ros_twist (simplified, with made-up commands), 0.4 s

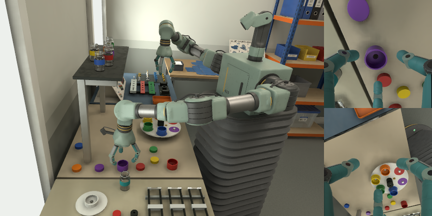R 293 -430 1107, 0 0 -100, -40 92 0, 73, tips 0 -44 146, 39 22 146, -38 22 146. L 625 26 880, 2 -8 -100, 0 -100 8, 74, tips 0 45 147, 39 -22 147, -39 -23 147. Base. Camera 797 849 1539, -34 -83 -44, -94 34 7

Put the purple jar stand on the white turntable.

right_twist: {linear: {x: 0.001, y: 0.003, z: 0.001}, angular: {x: 0.00, y: 0.00, z: 0.00}}
right_gripper: {position: 0.073}
right_thumb: {thumb_x: 0.000, thumb_y: 0.000, thumb_z: 0.000}
right_index: {index_x: 0.000, index_y: 0.000, index_z: 0.000}
right_middle: {middle_x: 0.000, middle_y: 0.000, middle_z: 0.000}
left_twist: {linear: {x: 0.000, y: 0.005, z: -0.002}, angular: {x: 0.00, y: 0.00, z: 0.00}}
left_gripper: {position: 0.074}
left_thumb: {thumb_x: 0.000, thumb_y: 0.000, thumb_z: 0.000}
left_index: {index_x: 0.000, index_y: 0.000, index_z: 0.000}
left_middle: {middle_x: 0.000, middle_y: 0.000, middle_z: 0.000}
cmd_vel: {linear: {x: 0.000, y: 0.000}, angular: {z: 0.000}}
